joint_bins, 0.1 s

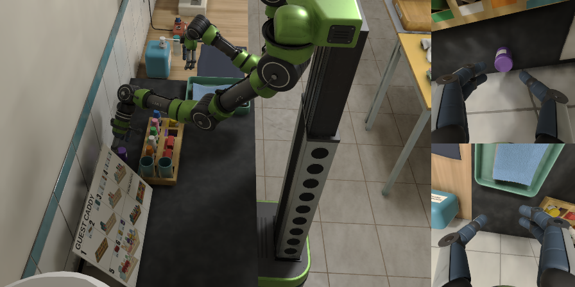R joints 22 -9 125 -23 -82 -132, 425 -386 201, 16 6 -98, -35 94 0, 54, tips 0 -36 145, 12 35 147, -12 35 147. L joints -25 32 53 -41 -85 -72, 655 35 95, 17 -4 -98, 26 97 0, 55, tips 0 37 145, 12 -36 147, -12 -35 147. Torso joints 817. Base. Camera 234 1195 1416, 2 -67 -74, -100 -5 2

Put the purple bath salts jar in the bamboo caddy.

128 128 128 128 128 128 111 128 128 128 128 128 128 128 128 128 128 129 126 128 129 129 112 128 128 128 128 128 128 128 128 128 128 128 128 128
